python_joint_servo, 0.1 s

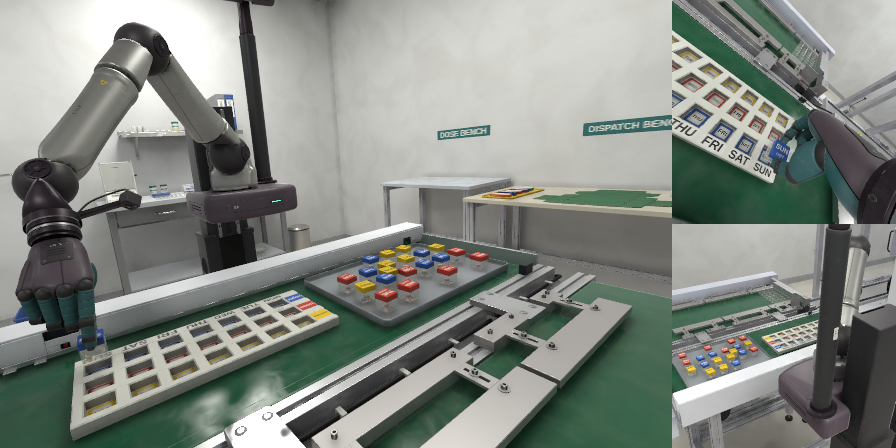R joints 50 52 0 83 -123 -32 85, 513 -385 68, 0 0 -100, 100 -2 0, 13, tips 16 28 124, 16 68 125, 6 45 62, -10 43 56, -22 41 51. Torso joints 751. Base. Camera 1067 -345 286, -80 56 -21, 59 81 -8
arm.servo_j([0.872, 0.903, 0.007, 1.452, -2.144, -0.563, 1.480])
arm.gripper.move(0.013)
arm.move_thumb(0.016, 0.028, 0.124)
arm.move_index(0.016, 0.068, 0.125)
arm.move_middle(0.006, 0.045, 0.062)
arm.move_ring(-0.010, 0.043, 0.056)
arm.move_little(-0.022, 0.041, 0.051)
torso.move(0.751)
base.move(0.000, 0.000, 0.000)

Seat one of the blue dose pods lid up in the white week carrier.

arm.servo_j([0.885, 0.940, 0.026, 1.446, -2.117, -0.540, 1.436])
arm.gripper.move(0.000)
arm.move_thumb(0.016, 0.041, 0.120)
arm.move_index(0.017, 0.055, 0.122)
arm.move_middle(0.006, 0.045, 0.063)
arm.move_little(-0.021, 0.041, 0.052)
